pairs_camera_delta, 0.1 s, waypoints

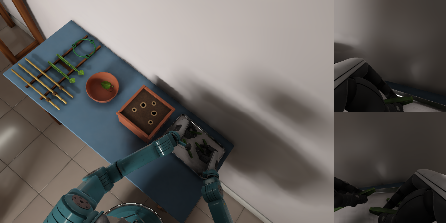R 147 166 1109, -55 -42 72, 80 -52 30, 0, tips 16 38 123, 16 56 125, 7 45 63. L 125 96 1122, 62 31 72, -7 93 -35, 0, tips 16 -35 124, 16 -53 126, 7 -45 63. Base. Camera 1100, 13 -34 -93

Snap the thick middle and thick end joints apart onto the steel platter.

R: position x=-2 y=+5 z=+12 thumb thumb_x=+1 thumb_y=+12 thumb_z=-4 index index_x=+2 index_y=-12 index_z=-4 middle middle_x=+0 middle_y=+0 middle_z=+0 | L: position x=-3 y=+8 z=+19 rotation rx=+0.3 ry=-0.4 rz=-0.1 thumb thumb_x=+2 thumb_y=-14 thumb_z=-5 index index_x=+3 index_y=+15 index_z=-7 middle middle_x=+0 middle_y=+0 middle_z=+1 | base forward=+0 left=+0 turn_left=+0.0
